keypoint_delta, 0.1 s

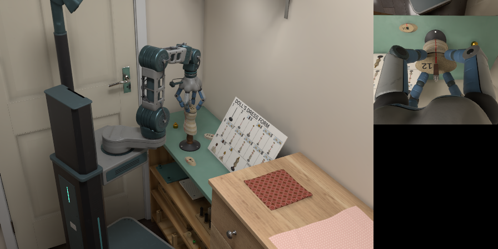R 22 1066 2014, 0 100 1, 32 -1 95, 58, tips 0 -38 157, 39 0 157, 0 38 158, -38 0 157. Base. Camera 1300, 0 50 86, 100 0 0

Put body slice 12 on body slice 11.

R500505500505500514495500486t500506499i491500498m500491497r509500497 B500500500
